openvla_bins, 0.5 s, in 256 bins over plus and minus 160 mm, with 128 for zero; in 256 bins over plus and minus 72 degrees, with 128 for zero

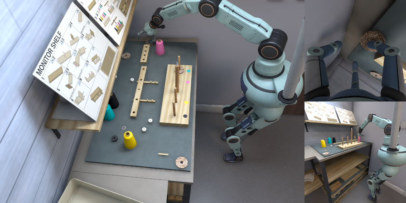R -48 -443 1792, -36 28 89, -18 92 -36, 71, tips 0 -45 146, 36 20 146, -39 22 147. Base. Camera 2053, -8 -61 -79

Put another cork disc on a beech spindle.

158 138 118 128 128 128 145 128 128 128 131 130 128 128 128 128 128 128 128
